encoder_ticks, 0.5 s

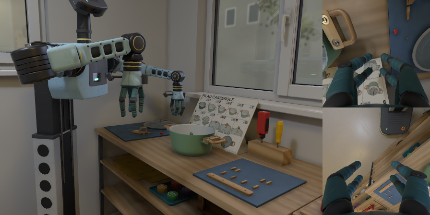R joints 72 78 -59 131 -84 103 143, 354 -278 290, 0 0 -100, 0 100 0, 65, tips 19 -41 131, 19 40 131, -19 40 131, -19 -40 131. L joints 51 82 -61 101 -97 82 140, 425 435 156, 0 -1 -100, -52 85 -1, 17, tips 19 17 131, 19 -16 130, -19 -16 131, -19 16 130. Torso joints 743. Base. Camera 602 -1122 446, -17 97 -16, 98 18 1
2866,2932,1382,3542,1096,3219,3678,65,19,-41,131,19,40,131,-19,40,131,-19,-40,131,2633,2981,1355,3198,950,2976,3636,17,19,17,131,19,-16,130,-19,-16,131,-19,16,130,743,0,0,2048

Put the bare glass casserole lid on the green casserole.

2867,2930,1382,3541,1095,3220,3678,65,19,-41,131,19,41,131,-19,41,131,-19,-40,131,2533,3152,1285,3041,1107,2799,3380,21,19,19,132,19,-19,131,-19,-18,131,-19,19,131,743,0,0,2048
